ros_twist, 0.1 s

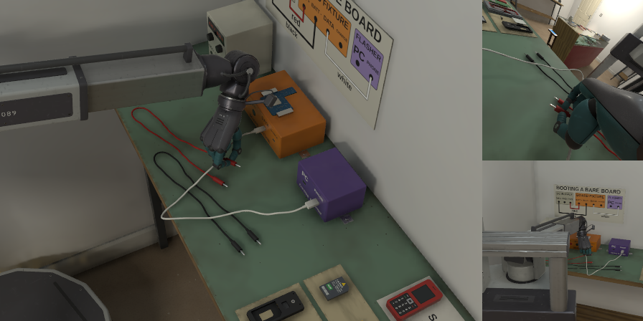R 612 -295 879, 4 -15 -99, -98 -20 -1, 0, tips 18 37 104, 19 56 103, 7 32 73, -8 28 66, -17 30 58. Camera -9 -1044 1994, 44 50 -75, 74 -67 -1

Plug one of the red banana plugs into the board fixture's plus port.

twist: {linear: {x: 0.000, y: 0.000, z: 0.000}, angular: {x: 0.00, y: 0.00, z: 0.00}}
gripper: {position: 0.000}
thumb: {thumb_x: 0.000, thumb_y: 0.000, thumb_z: 0.000}
index: {index_x: 0.000, index_y: 0.000, index_z: 0.000}
middle: {middle_x: 0.000, middle_y: 0.000, middle_z: 0.000}
ring: {ring_x: 0.000, ring_y: 0.000, ring_z: 0.000}
little: {little_x: 0.000, little_y: 0.000, little_z: 0.000}
